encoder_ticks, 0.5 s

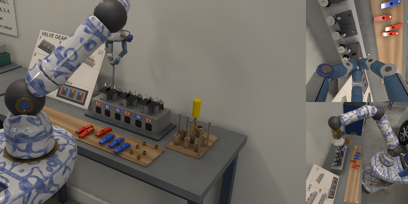R joints 44 48 83 88 -47 85 -96, 536 43 260, 0 2 -100, -72 69 1, 2, tips 0 -8 146, 8 5 146, -8 5 146. Torso joints 553. Base. Camera -567 -798 737, 78 46 -43, 52 -85 4
2544,2594,2988,3046,1516,3017,952,2,0,-8,146,8,5,146,-8,5,146,553,0,0,2048

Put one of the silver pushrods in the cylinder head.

2428,2610,2965,3019,1504,3008,995,0,0,2,141,-4,-2,138,4,-2,139,554,0,0,2048
